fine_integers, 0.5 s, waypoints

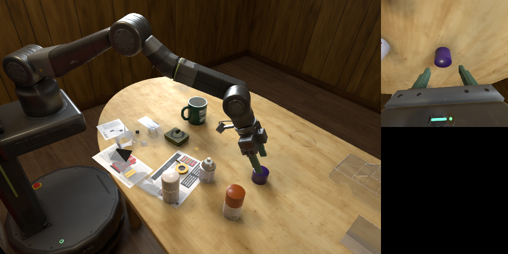R 518 -720 78, 24 -41 -88, 87 50 0, 71. Camera -54 -1039 680, 51 60 -61, 78 -63 3
51786,-71987,7818,13452,23295,-3389,7109

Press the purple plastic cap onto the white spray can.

51955,-72970,2828,13441,23318,-3491,7109
